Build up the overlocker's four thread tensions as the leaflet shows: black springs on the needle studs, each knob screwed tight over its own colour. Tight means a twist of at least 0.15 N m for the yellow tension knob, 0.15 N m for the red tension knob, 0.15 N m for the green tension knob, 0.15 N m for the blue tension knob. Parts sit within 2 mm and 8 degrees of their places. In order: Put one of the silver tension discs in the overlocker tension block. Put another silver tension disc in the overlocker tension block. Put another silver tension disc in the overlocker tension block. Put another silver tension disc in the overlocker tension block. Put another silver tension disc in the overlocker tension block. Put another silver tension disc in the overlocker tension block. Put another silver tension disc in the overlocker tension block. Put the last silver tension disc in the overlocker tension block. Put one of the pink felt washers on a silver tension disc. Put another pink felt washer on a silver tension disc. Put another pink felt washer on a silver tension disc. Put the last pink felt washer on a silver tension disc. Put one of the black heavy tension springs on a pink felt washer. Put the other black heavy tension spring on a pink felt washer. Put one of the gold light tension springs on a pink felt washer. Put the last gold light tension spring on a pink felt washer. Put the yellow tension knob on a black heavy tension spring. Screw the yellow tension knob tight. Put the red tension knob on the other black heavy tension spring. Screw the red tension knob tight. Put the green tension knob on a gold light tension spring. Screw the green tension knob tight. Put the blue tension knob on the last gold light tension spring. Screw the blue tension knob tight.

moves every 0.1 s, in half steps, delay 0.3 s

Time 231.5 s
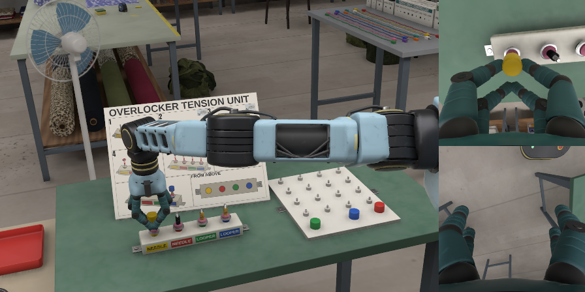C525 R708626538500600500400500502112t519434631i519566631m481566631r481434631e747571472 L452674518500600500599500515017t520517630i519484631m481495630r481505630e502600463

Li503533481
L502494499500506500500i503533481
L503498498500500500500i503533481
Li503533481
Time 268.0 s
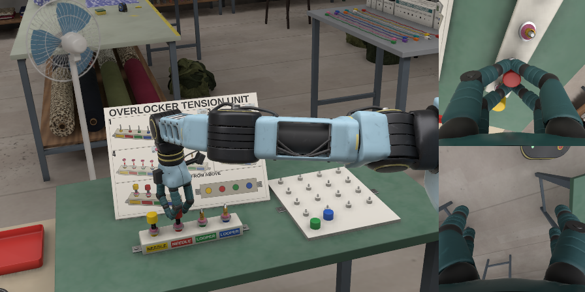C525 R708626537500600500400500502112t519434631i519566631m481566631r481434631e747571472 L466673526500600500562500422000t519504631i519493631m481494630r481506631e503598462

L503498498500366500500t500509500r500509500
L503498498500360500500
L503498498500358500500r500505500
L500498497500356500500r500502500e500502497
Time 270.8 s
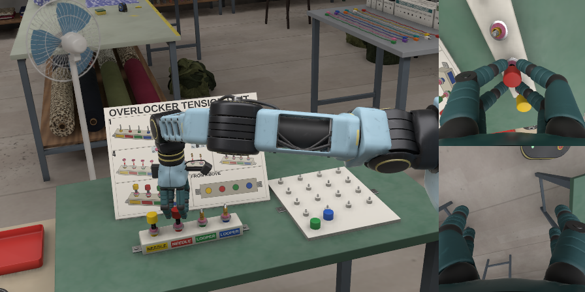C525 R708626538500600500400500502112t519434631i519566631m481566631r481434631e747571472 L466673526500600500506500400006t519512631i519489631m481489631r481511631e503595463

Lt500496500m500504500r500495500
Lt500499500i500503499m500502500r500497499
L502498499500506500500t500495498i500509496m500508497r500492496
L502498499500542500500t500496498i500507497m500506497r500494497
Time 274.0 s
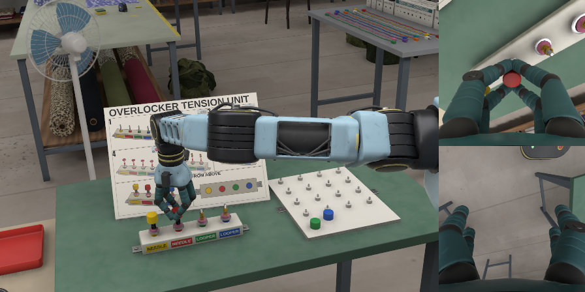C525 R708626538500600500400500502112t519434631i519566631m481566631r481434631e747571472 L466674526500600500586500450000t519506630i519495631m481495631r481506631e502598462

L502498499500520500500
hold
Lt500493497i500512494m500510495r500488495
hold
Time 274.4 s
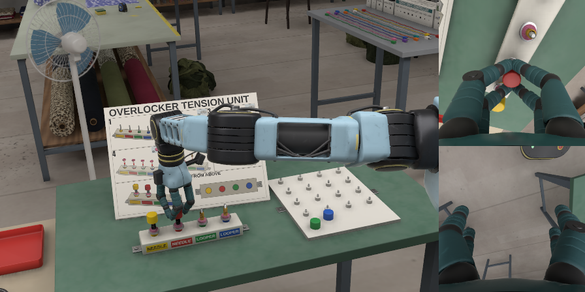C525 R708626537500600500400500502112t519434631i519566631m481566631r481434631e747571472 L466674526500600500561500421000t519506630i519495631m481495631r481506631e502598462

L503498498500496500500t500494497m500509495
L503498498500482500500t500499499i500505497m500503498r500495497
L503496498500462500500t500510500i500492499m500491500r500508499
L502494499500428500500t500516501i500483500m500484501r500517500
L502492499500400500500t500515501i500483501m500484501r500517501
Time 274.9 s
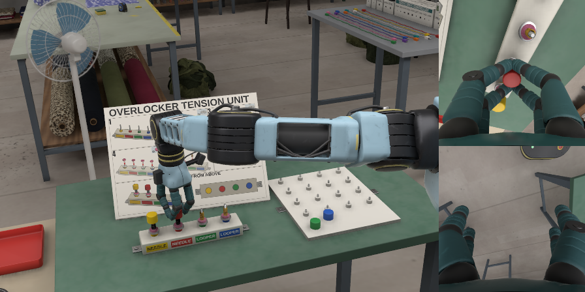C525 R708626538500600500400500502112t519434631i519566631m481566631r481434631e747571472 L466674526500600500566500425000t519507631i519494631m481493631r481506631e502598462

L500494497500380500500m500488500
L502494496500374500500i500494500
L500494497500372500500r500502500e500502497
L502496499500372500500m500499500
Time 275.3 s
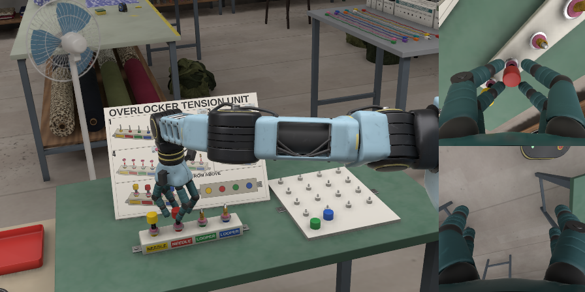C525 R708626538500600500400500502112t519434631i519566631m481566631r481434631e747571472 L466673527500600500594500466027t519522631i519479632m481479631r481521631e502598462

L502498499500372500500
L502498499500372500500
L502498499500372500500
L502498496500372500500
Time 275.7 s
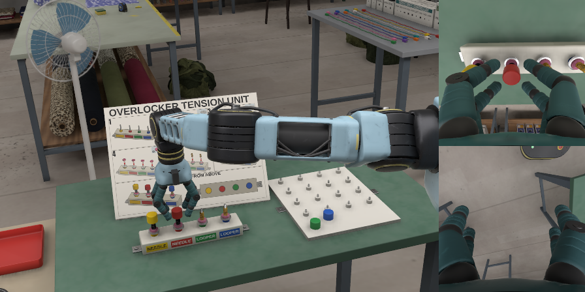C525 R708626537500600500400500502112t519434631i519566631m481566631r481434631e747571472 L466673527500600500590500543030t519523632i519477631m481476631r481523631e503598462

L502498496501372502500
L500498497500372500500
L502498499500372500500e498506501
L502498499500372500500
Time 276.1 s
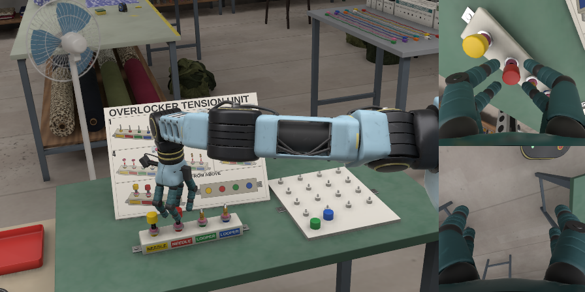C525 R708626538500600500400500502112t519434631i519566631m481566631r481434631e747571472 L466673526500600500524500597030t519523632i519477631m481476631r481523631e503597462

L507498503500372500500
L510498508500372500500
L509500513500372500500
L504502517500374500500
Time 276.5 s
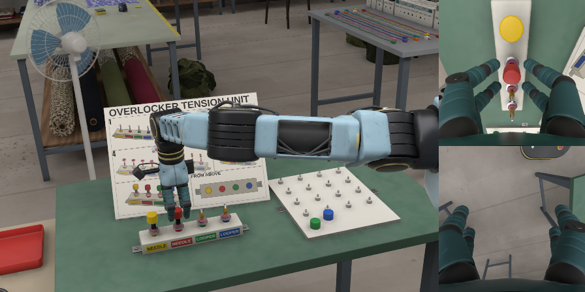C525 R708626538500600500400500502112t519434631i519566631m481566631r481434631e747571472 L466673527500600500448500585030t519523632i519477631m481476631r481523631e503597462

L501504519500392500500
L500504517500418500500t500494500i500505500m500505500r500494500
L500502510500452500500
L501500504500478500500t500494500i500505500m500505500r500494500
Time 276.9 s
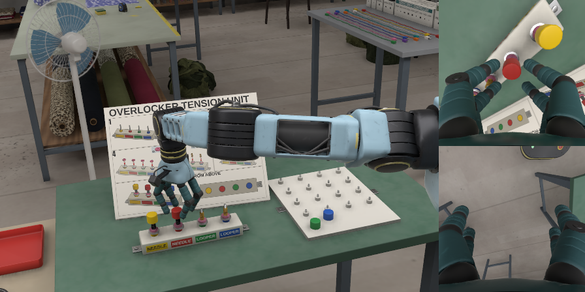C525 R708626538500600500400500502112t519434631i519566631m481566631r481434631e747571472 L467673530500600500407500536030t519523632i519477631m481476631r481523631e502598465

Lt500499500i500505500m500505500r500494500
Lt500499499i500501500m500505500r500494500
Lm500505500r500494500
Lm500505500r500494499
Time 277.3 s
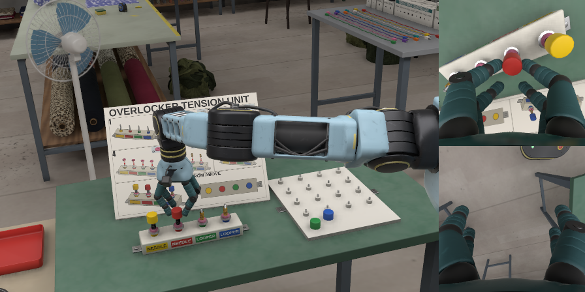C525 R708626538500600500400500502112t519434631i519566631m481566631r481434631e747571472 L466674531500600500401500515022t519519632i519481632m481482631r481517631e502599466

Lm500505500r500494500
Lm500505500r500495500
Lt500499500m500505500r500495500
Lm500505500r500496500
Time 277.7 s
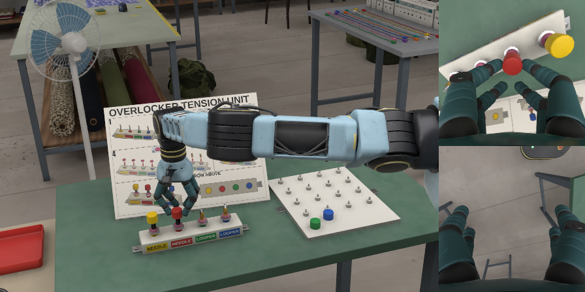C525 R708626538500600500400500502112t519434631i519566631m481566631r481434631e747571472 L467674531500600500401500515022t519519631i519481632m481487631r481510631e502599466

Lm500505500r500497500
Lt500495499i500507498m500505498r500494498
Lt500486495i500520492m500517491r500482490
Lt500479490i500531484m500528481r500471480
Lt500477489i500534481m500531478r500469477
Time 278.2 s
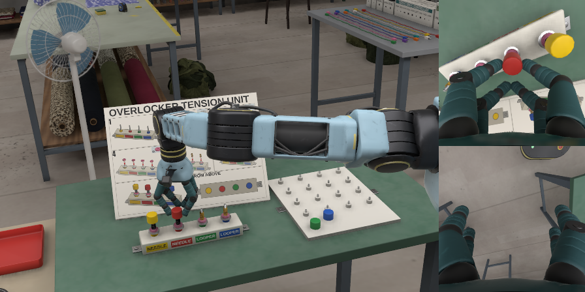C525 R708626537500600500400500502112t519434631i519566631m481566631r481434631e747571472 L467674531500600500401500515022t519519631i519481631m481492632r481506632e502599466

Lt500477489r500469477
Li500534481
hold
hold
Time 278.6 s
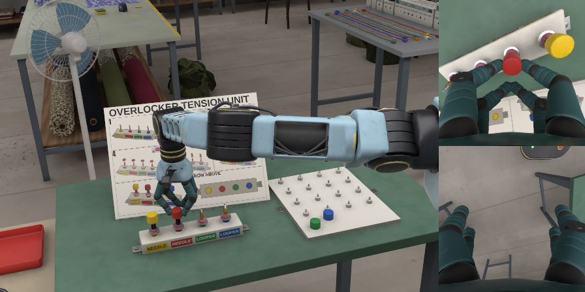C525 R708626538500600500400500502112t519434631i519566631m481566631r481434631e747571472 L466674531500600500401500515018t519517630i519483631m481494630r481504630e502599466

hold
hold
L502496496
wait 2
L508496494500530500500
L513496494500560500500
L516496491500582500500
L518496490500588500500
L515496487500590500500
L512496486501590502500e499500488
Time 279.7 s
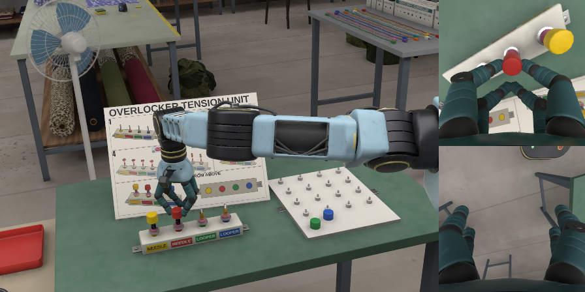C525 R708626538500600500400500502112t519434631i519566631m481566631r481434631e747571472 L468674531500600500407500536018t519517630i519483631m481494630r481504630e502598465

L511496485501590502500
L511496485501590502500
L509496484500590500500
L506496484500588500500
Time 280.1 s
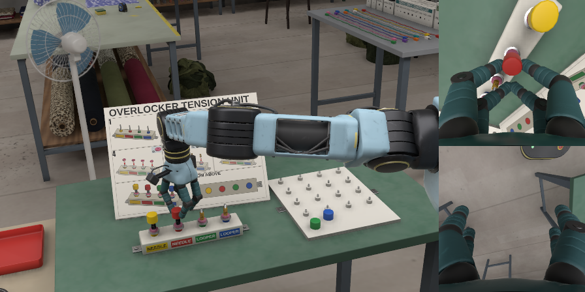C525 R708626538500600500400500502112t519434631i519566631m481566631r481434631e747571472 L470674529500600500440500580017t519517630i519483631m481494630r481504630e503597463

L503496483500588500500
L502496482501590502500
L500496483501590502500
L499494484501588502500
